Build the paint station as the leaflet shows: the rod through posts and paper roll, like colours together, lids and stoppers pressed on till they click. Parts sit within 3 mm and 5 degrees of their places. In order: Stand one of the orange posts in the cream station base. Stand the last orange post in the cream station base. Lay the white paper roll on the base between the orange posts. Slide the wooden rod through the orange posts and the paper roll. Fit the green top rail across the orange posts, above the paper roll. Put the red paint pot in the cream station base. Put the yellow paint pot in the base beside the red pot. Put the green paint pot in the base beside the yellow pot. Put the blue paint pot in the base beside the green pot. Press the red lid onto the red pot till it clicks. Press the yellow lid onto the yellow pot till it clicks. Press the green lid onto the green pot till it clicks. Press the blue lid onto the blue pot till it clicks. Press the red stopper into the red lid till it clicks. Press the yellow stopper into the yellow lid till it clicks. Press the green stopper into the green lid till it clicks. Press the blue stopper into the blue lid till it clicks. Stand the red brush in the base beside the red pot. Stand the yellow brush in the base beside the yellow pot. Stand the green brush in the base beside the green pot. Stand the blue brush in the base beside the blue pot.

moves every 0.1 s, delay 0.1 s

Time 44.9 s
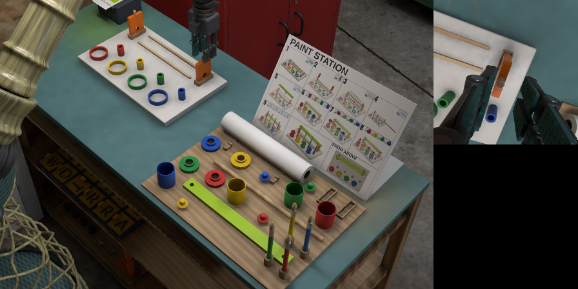C547 R490813640500600500575500434034e434677567

R518496471500481500527
R517500470499481500500
R517502470499481500500
R518502470500481500500
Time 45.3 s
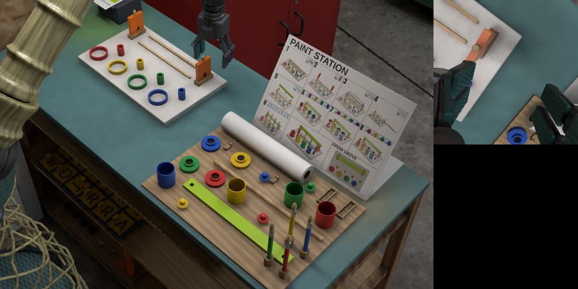C547 R497810627499600500590500457080e442673556

R518503470500481500500
R517503470500481500500
R516503470500481500500
R517502471500482500500
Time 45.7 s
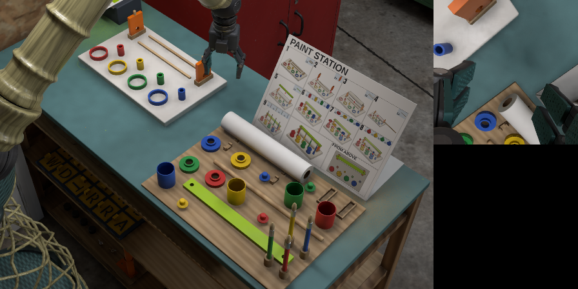C547 R506811613500600500599500488080e454673540

R517503471500482500500
R517503471500481500500
R517503471500481499500
R517503470500481499500
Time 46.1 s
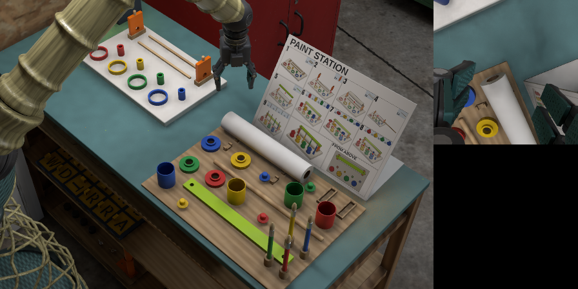C547 R514813600500600500599500516080e462674527

R517503470500481500500
R518503470500481500500
R517503472500482500500
R517503471500482500500
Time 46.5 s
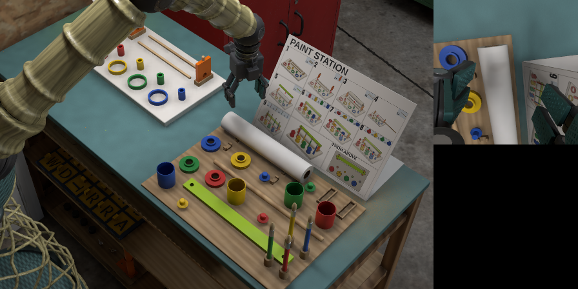C547 R520814588501600500592499540080e467675517

R517503471500481500500
R517505471500482500500
R513511478500486499500
R508516485499491499500
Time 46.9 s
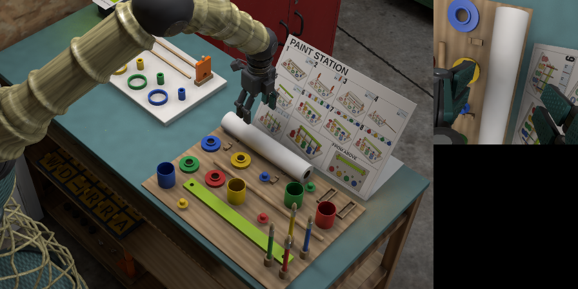C547 R528816576500600501577499564080e474679503

R503511493499495500500
hold
R500499500
hold
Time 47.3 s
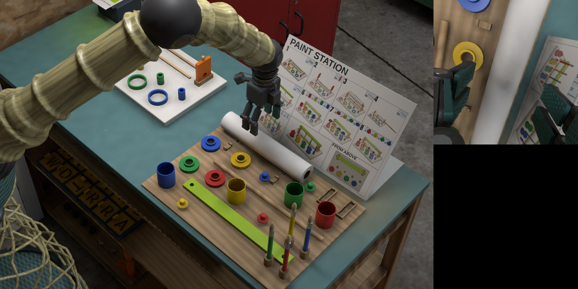C547 R530820572500600500571499571080e476682500

R499502501
R499511501
R500521501
R500529501
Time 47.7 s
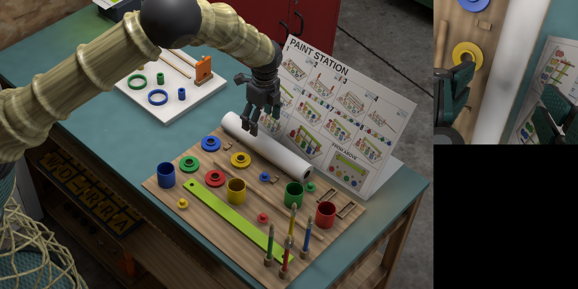C547 R530822572501600500571499570080e477683501

R500532501
R500531501e511519507
R499527500e509517506
R499520500
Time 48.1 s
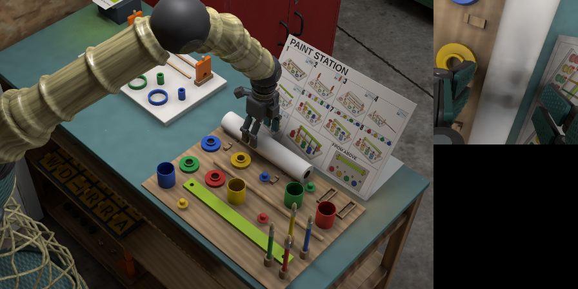C547 R530835572500600500571500570080e481690505

R500512500501501499500
R499505500
R499501500
hold
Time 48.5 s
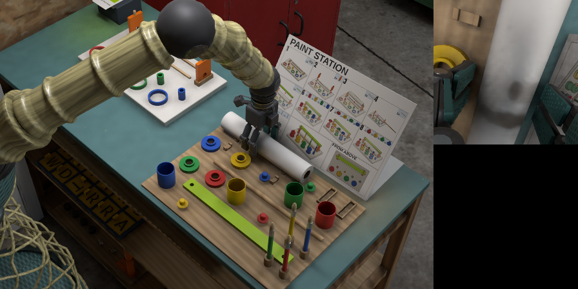C547 R530842572501600501572499570080e483694507

R500499500500500500460
R500499500500500500460
R499499500500500500460
R500500500500500500460
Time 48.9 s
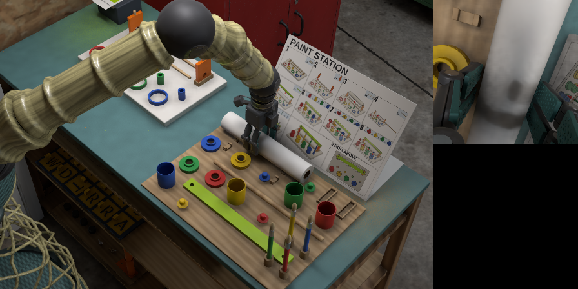C547 R530841572501600501572499570056e483694507

R500500500500500500490
R500500500500500500490
R500500500500500500490
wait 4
R498485502
R495471506
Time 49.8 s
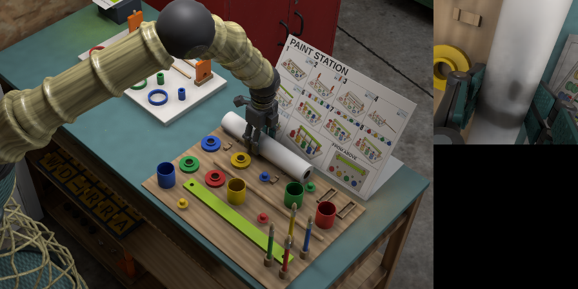C547 R530841572501600501571499570056e483694507

R487461518
R478459529
R473465538
R471473540
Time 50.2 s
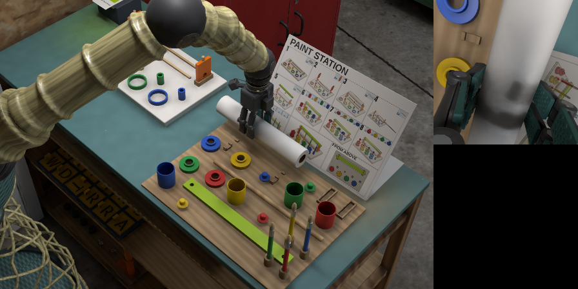C547 R524826581501600501572498570056e475683510

R470479541
R469481542
R468482543
R468483543
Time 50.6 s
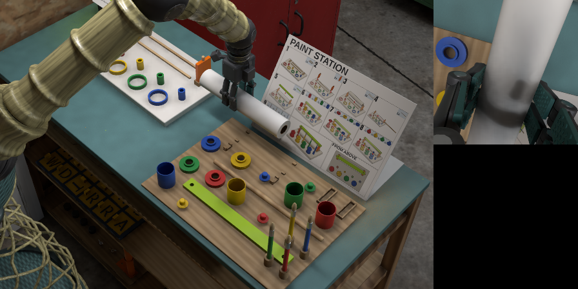C547 R513818596501600501572499570056e469679519

R468483544
R468483544
R469483543500500499500
R469483543
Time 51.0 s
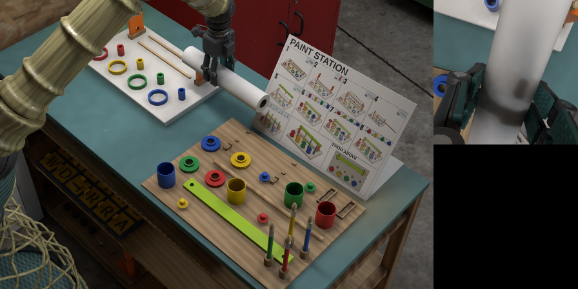C547 R499812615501600501572499570056e461676532

R468483543500500500500e483498526
R469483543e484500525
R469484543
R468484543
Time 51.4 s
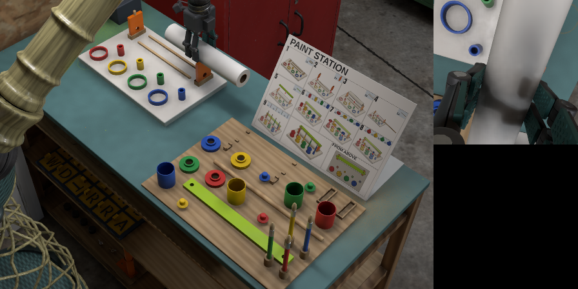C547 R484804636501600501572499570056e451674546

R468484544
R468485544
R469489543500501500500
R468493543
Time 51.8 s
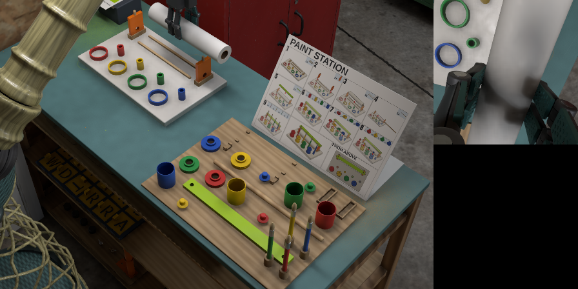C547 R472799653501600501572499569056e445675556

R469502542
R471514540
R478531530
R486545519
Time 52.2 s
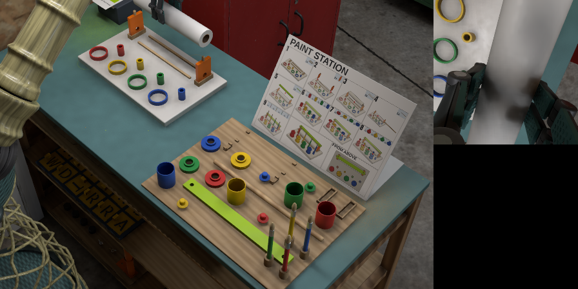C547 R459800671501600500572499569056e436682570

R494552508
R498552502
R500543500501500499500
R500532499
